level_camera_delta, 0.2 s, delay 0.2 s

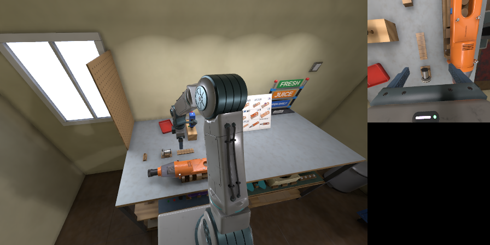R -23 581 516, 2 100 0, 13 0 -99, 103. Base. Head -10 40. Camera 1528, 0 64 76, 100 0 0

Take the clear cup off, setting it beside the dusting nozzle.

R479517395500498500505 B500500500 E500500
